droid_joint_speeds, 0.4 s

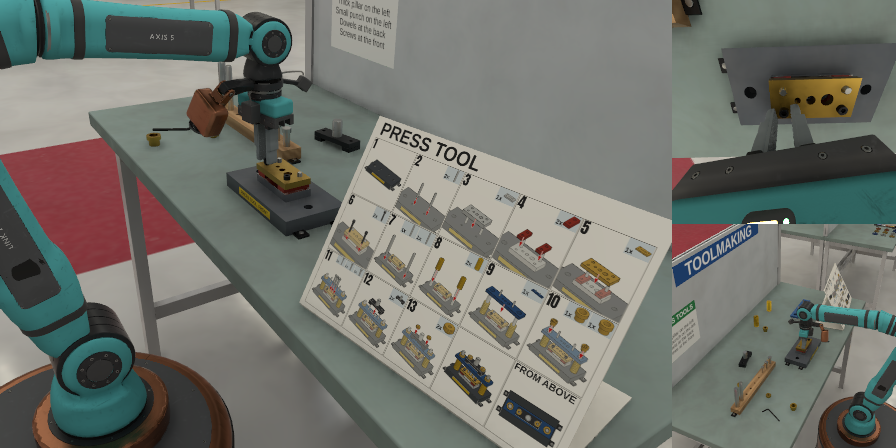R joints 24 -20 118 0 82 168, 413 -157 958, 0 0 -100, -21 -98 0, 20. Base. Camera -460 -871 1418, 74 47 -48, 54 -84 3

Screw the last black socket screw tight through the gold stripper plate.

[0.01, 0.00, 0.00, 0.01, 0.00, -1.97, 0.82, 0.000, 0.000, 0.000]
